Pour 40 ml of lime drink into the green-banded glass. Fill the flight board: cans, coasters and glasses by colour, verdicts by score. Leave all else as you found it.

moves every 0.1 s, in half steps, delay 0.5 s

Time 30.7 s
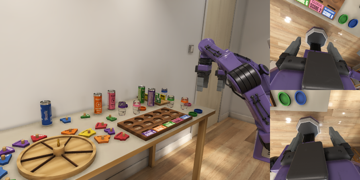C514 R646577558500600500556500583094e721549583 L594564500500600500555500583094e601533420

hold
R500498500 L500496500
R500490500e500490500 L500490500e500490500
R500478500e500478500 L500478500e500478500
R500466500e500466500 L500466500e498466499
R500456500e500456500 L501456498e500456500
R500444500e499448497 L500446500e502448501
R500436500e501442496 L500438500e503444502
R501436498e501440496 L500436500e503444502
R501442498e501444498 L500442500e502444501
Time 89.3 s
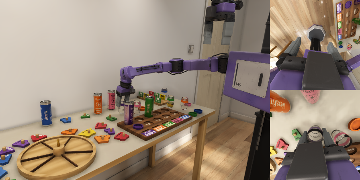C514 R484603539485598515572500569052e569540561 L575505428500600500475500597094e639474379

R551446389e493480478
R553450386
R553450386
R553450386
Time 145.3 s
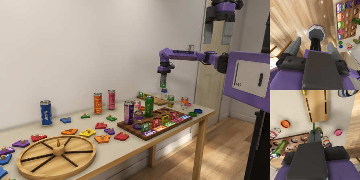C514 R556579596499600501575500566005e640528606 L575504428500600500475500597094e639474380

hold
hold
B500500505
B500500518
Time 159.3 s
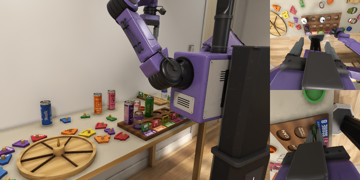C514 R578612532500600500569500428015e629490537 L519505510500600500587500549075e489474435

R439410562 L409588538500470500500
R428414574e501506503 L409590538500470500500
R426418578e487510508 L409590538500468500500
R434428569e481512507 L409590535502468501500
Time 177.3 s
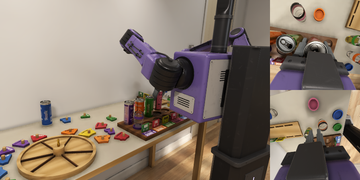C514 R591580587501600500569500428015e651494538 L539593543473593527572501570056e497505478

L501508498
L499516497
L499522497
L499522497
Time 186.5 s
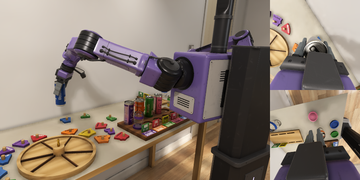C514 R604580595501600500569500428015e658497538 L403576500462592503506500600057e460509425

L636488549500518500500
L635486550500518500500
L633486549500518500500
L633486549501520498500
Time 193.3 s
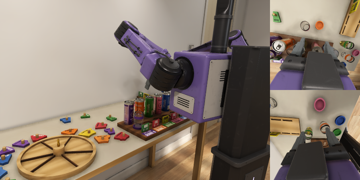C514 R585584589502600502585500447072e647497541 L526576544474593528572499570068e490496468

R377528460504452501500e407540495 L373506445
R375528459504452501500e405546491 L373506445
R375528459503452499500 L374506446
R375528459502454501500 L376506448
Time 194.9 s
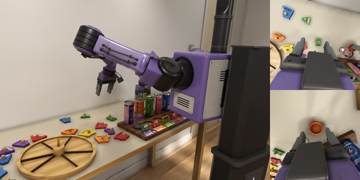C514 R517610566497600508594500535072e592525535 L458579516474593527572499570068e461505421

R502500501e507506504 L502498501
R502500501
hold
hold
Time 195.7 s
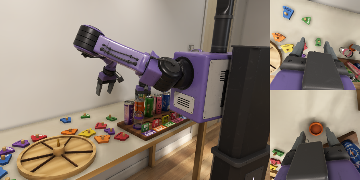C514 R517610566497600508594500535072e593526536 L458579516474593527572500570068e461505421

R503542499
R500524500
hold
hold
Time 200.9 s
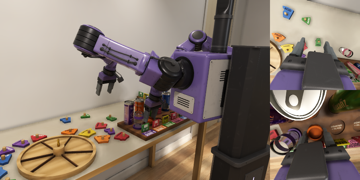C514 R524611498484597517572500570054e586501521 L458579516474593527572500570068e461505421

R499512502
R500514500
R505512496498500499500
R506508494495500497500
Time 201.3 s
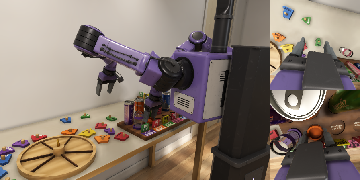C514 R524611498483597518572500570054e587501521 L458579516474593527572500570068e462505421

R505504496491500492500
R501504498485500487500
R500506500484500484500
R499506502486500485500
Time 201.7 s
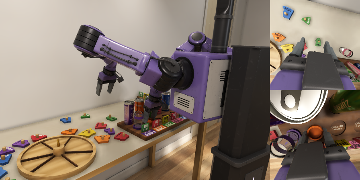C514 R524612498484597517572500570054e586503522 L458579516474593527572500570068e461505421

R499504502490500490500
hold
R500500500
hold
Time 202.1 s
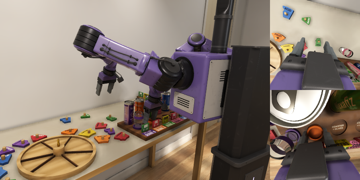C514 R524614498488598513572500570054e586505523 L458579516474593527572500570068e461505421

hold
hold
R500500500500500500513
hold
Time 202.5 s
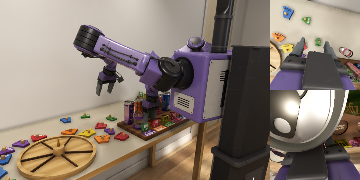C514 R524615498494600505572500570054e587509526 L458579516474593527572500570068e461505421

hold
hold
R500496500
R500476500
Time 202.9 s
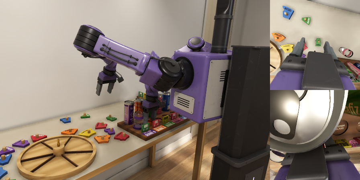C514 R524615498494600505572500570054e587509526 L458579516474593527572500570068e462505421

R505454503e518474505
R523442516e538460516
R547446530e557458529
R576462549e575460539
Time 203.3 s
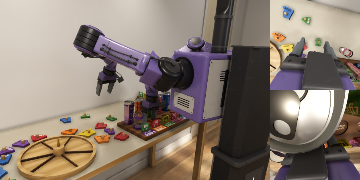C514 R524615498495600505572500570067e587509526 L458579516474593527572500570068e461505421

R596478562e590466546
R607488570e601472547
R612494571e608476544
R612494571501500498500e611482539
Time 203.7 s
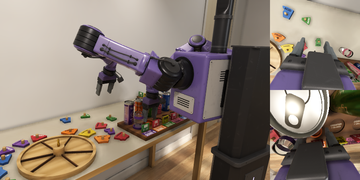C514 R525609499494600505572500570067e589506527 L458579516474593527572500570068e461505421

R612494571e617486534
R613494572e623490525
R613496572e629496520
R613496572e635502512
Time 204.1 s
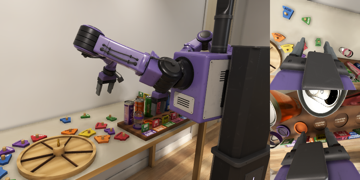C514 R539604508494600505572501570067e604499534 L458579516474593527572500570068e461505421

R612494573503500499500e639508502
R612494573e643514493
R612494573e645522482
R613496572e644532472
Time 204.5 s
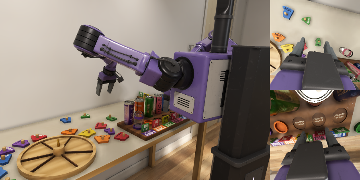C514 R558602520494600505572500570067e623496540 L458579516474593527572500570068e461505421

R610500570
R595520559
R577540547
R549554531
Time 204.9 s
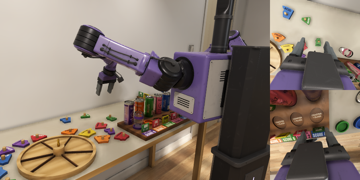C514 R577601532494600506572500570067e647497541 L458579516474593527572500570068e461505421

R525552517e510530507
R510536507e499518509
R502518501500500500500e498510506
hold
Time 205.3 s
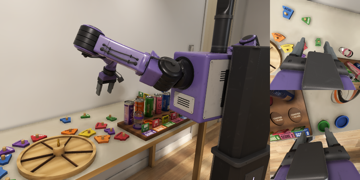C514 R594601544493600506572501570067e670504536 L458579516474593527572500570068e461505421

hold
hold
hold
R502520501500500500505
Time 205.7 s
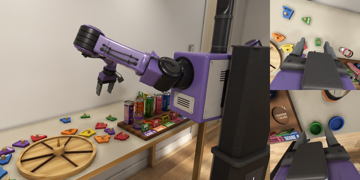C514 R601610547494600506572500570067e674509536 L458579516474593527572500570068e461505421

R504538501
R504548501
R501540498
R501526498
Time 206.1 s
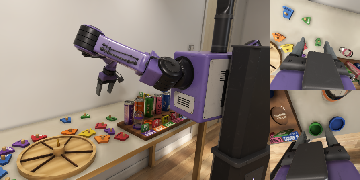C514 R601610548494600506572500570067e674509536 L458579516474593527572500570068e461505421

hold
hold
R500500500
hold
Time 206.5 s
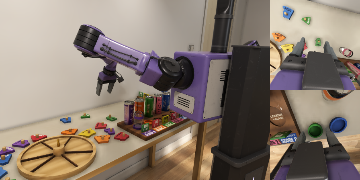C514 R601615548494600506572500570072e672511538 L458579516474593527572500570068e461505421

hold
hold
R500500500500500500494
hold
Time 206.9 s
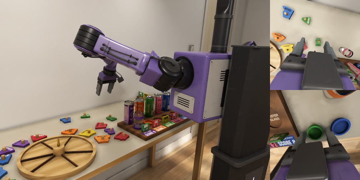C514 R601618548494600506572500570072e671512539 L458579516474593527572500570068e461505421

hold
R500500500500500500494
hold
R500500500500500500494
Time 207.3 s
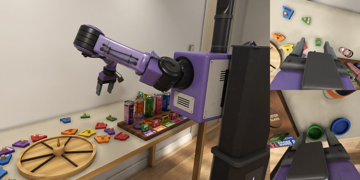C514 R601618548494600506572500570072e670512539 L458579516474593527572500570068e461505421

hold
R500500500500500500494
hold
R500500500500500500494
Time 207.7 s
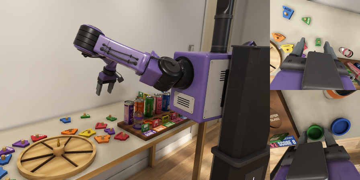C514 R601618548494600506572500570060e670512539 L458579516474593527572500570068e461505421

R500496500
R500480500
R498458499e523490484
R495430497
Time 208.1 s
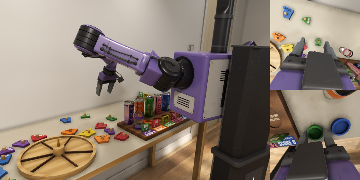C514 R601618548494600506572500570055e670512539 L458579516474593527572500570068e461505421

R488410492
R464410478502500501500
R435424463503500502500e456446501
R409454448505500503500e413446521
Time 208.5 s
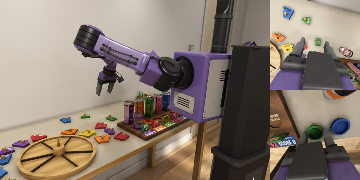C514 R601618548494600506572500570055e671511539 L458579516474593527572500570068e461505421

R393478440506500506500e386452529
R387494435506500506500e372458529
R385500434504500508500e363468521
R385502434504500508500e361476512
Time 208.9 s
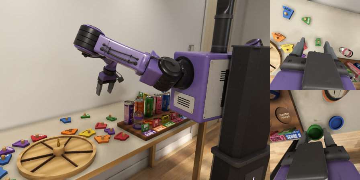C514 R599604546493600507572500570055e674507535 L458579516474593527572500570068e461505421

R383502433504500508500e362484503
R383502433504500508500e365488493
R383502433506500509500e369492484
R385502434506500509500e374498475
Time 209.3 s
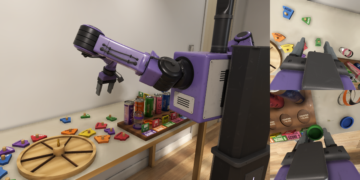C514 R583598538492599510572499569055e657497539 L458579516474593527571500570068e461505421

R388506437504500508500e380504470
R404524445503500507500e391518472
R423546457503500507500e404530478
R450562474e427540489
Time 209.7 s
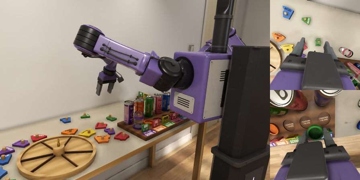C514 R564599527489598513572499569055e633494540 L458579516474593527572500570068e462505421

R473564486
R491546496
hold
R500508500
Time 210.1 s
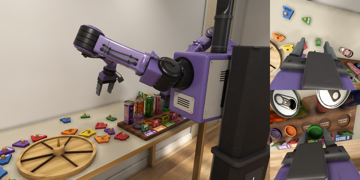C514 R547599517486598516572499569055e613494535 L458579516474593527572500570068e462505421

R500502500
hold
hold
hold
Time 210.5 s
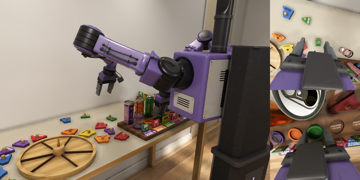C514 R539610512483597517572500569055e602500534 L458579516474593527572500570068e461505421

R500504500
R499508502
R500512500
R500514500498500499500
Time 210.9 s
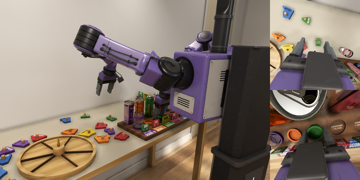C514 R539611513483597517572500569055e602500534 L458579516474593527572500570068e461505421

R504512498
R505508496496500495500
R505506496491500492500
R501506498487500487500
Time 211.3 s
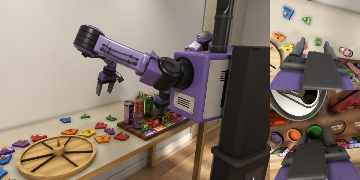C514 R539611513483597517572500569055e601501534 L458579516474593527572500570068e461505421

R500506500484500484500
R499506502486500485500
R499504502490500490500
hold
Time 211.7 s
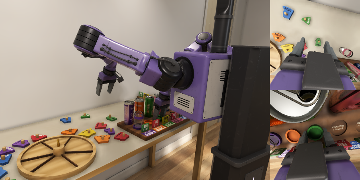C514 R539614512484597516572500569055e601502534 L458579516474593527572500570068e461505421

R500500500
hold
hold
R500500500500500500513
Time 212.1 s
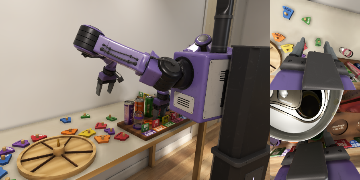C514 R539615512492599508572500569055e601505536 L458579516474593527572500570068e461505421

hold
hold
hold
R500486500
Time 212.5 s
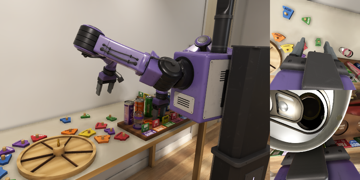C514 R539615512494600506572500569055e601507537 L458579516474593527572500570068e461505421

R500464500e518482502
R500434500e528470502
R502408501
R509390508
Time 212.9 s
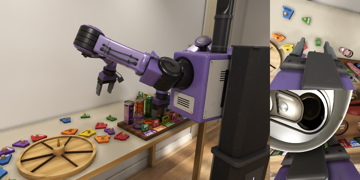C514 R539615512494600506572500569068e601507536 L458579516474593527572500570068e461505421

R517380521e568444500
R534388542
R550406565
R565434585e609484518
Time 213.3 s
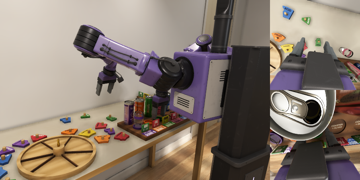C514 R539610513494600506572500569068e603504537 L458579516474593527572500570068e461505421

R575460599e612502523
R582480607e611516522
R583490609e609522518
R586494609e603528512
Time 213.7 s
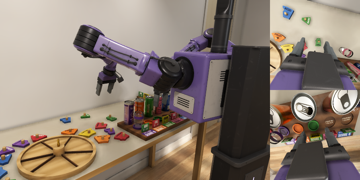C514 R541591515494600506572500569068e614495537 L458579516474593527572500570068e461505421

R585496610e599530507
R585496610e593532502
R585496610501500498500e586534498
R585496610e578534495
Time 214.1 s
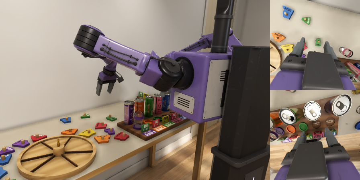C514 R553582531493600506572501569068e632494540 L458579516474593527572500570068e461505421

R585496610e571534492
R585496610e562532491
R586496609e552532491
R583498609501498498500
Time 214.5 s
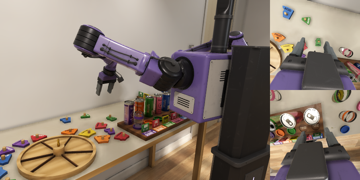C514 R567581549494600506572501569068e650499542 L458579516474593527572500570068e461505421

R583500609
R582514607
R579534602
R569562588e509540508
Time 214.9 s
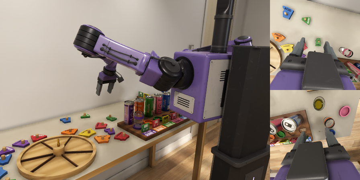C514 R581580567494600506572501569068e662504540 L458579516474593527572500570068e461505421

R552590569
R536612546
R519624525
R508612510
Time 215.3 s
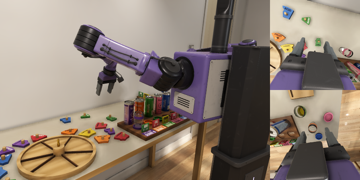C514 R595580586494600506571500570068e668509539 L458579516474593527572500570068e461505421

R501590503
R498558499502500501500
R500530500
hold
